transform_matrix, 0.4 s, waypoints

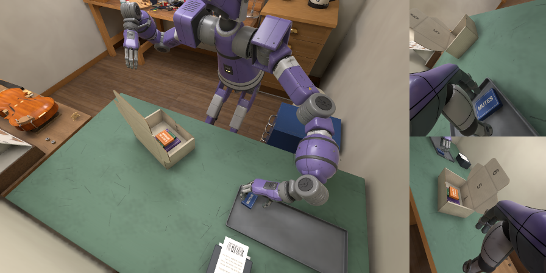R 339 -363 222, 24 -5 -97, 70 70 14, 64, tips 15 7 124, 21 87 125, 4 86 126, -12 87 122. L 538 422 44, 24 -5 -97, -1 100 -6, 60, tips 15 -7 124, 21 -83 126, 4 -83 125, -12 -84 122. Base. Camera 842 401 747, -50 -34 -80, -57 82 0
right matrix: -0.670 0.701 0.244 0.339 0.713 0.700 -0.051 -0.363 -0.207 0.139 -0.968 0.222; gripper: 0.064; thumb: 0.015 0.007 0.124; index: 0.021 0.087 0.125; middle: 0.004 0.086 0.126; ring: -0.012 0.087 0.122
left matrix: -0.970 -0.008 0.242 0.538 -0.022 0.998 -0.055 0.422 -0.241 -0.059 -0.969 0.044; gripper: 0.060; thumb: 0.015 -0.007 0.124; index: 0.021 -0.083 0.126; middle: 0.004 -0.083 0.125; ring: -0.012 -0.084 0.122
base: 0.000 0.000 0.000

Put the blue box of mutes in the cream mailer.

right matrix: -0.670 0.701 0.244 0.340 0.713 0.700 -0.051 -0.363 -0.207 0.140 -0.968 0.222; thumb: 0.015 0.008 0.124; index: 0.021 0.086 0.125
left matrix: -0.970 0.024 0.242 0.540 0.007 0.997 -0.071 0.414 -0.243 -0.067 -0.968 0.044; gripper: 0.058; thumb: 0.015 -0.011 0.124; index: 0.021 -0.083 0.125; middle: 0.004 -0.084 0.125
